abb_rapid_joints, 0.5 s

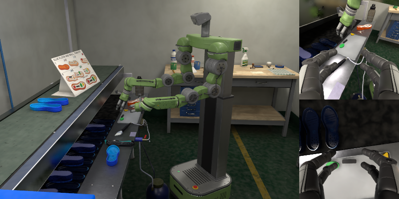R joints 17 -13 83 27 19 -91 139, 577 -388 80, 29 -23 -93, -63 -78 0, 59, tips 19 -38 147, 18 37 147, -18 37 146, -18 -37 146. L joints -5 9 61 24 101 -112 40, 562 -76 182, -9 -90 -44, -100 10 0, 55, tips 19 36 147, 18 -36 147, -18 -36 146, -18 36 147. Torso joints 692. Base. Camera 1270 1549 869, -42 -84 -33, -89 45 -1
T_ROB_R: MoveAbsJ [17.3,-12.7,83.2,26.6,19.1,-91.1,139.0], vmax, fine, tool0;
T_ROB_R: g_MoveTo 58.6;
T_ROB_R: Set_thumb [18.6,-37.5,146.6];
T_ROB_R: Set_index [18.4,37.1,146.6];
T_ROB_R: Set_middle [-18.4,37.1,146.2];
T_ROB_R: Set_ring [-18.4,-37.0,146.1];
T_ROB_L: MoveAbsJ [-5.4,9.0,61.0,23.9,100.7,-111.9,39.7], vmax, fine, tool0;
T_ROB_L: g_MoveTo 55.4;
T_ROB_L: Set_thumb [18.6,35.8,146.7];
T_ROB_L: Set_index [18.4,-35.6,146.7];
T_ROB_L: Set_middle [-18.4,-35.7,146.5];
T_ROB_L: Set_ring [-18.4,36.2,146.9];
Set_torso [692.3];
Set_base [0.0,0.0,0.0];

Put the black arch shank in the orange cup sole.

T_ROB_R: MoveAbsJ [17.1,-11.7,77.4,26.0,16.1,-84.4,137.3], vmax, fine, tool0;
T_ROB_R: g_MoveTo 58.9;
T_ROB_R: Set_thumb [18.6,-37.3,146.6];
T_ROB_L: g_MoveTo 55.3;
T_ROB_L: Set_index [18.4,-35.3,146.7];
T_ROB_L: Set_middle [-18.4,-35.1,146.5];
T_ROB_L: Set_ring [-18.4,35.9,146.9];
Set_base [-0.1,-0.1,0.0];
